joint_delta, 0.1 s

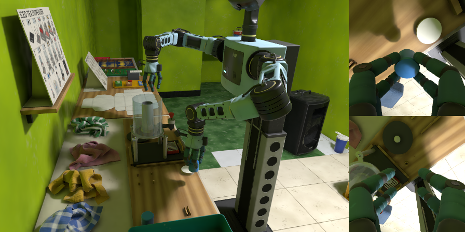R joints 101 53 -96 110 -83 90 7, 451 -198 1080, 0 1 -100, -65 -76 -1, 36, tips 19 -26 132, 19 26 131, -19 26 131, -19 -26 131. L joints 85 64 -116 126 -111 67 -63, 347 227 889, 0 0 -100, -65 -76 0, 19, tips 19 18 130, 19 -18 130, -19 -18 131, -19 19 130. Torso joints 774. Base. Camera 640 1082 1484, -21 -89 -40, -97 23 2

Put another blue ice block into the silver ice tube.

R482627471550462480423499t500500500i500500500m500500500r500500500 L570452549537592575551485t499489496i500516494m500517493r500482493 B500500500
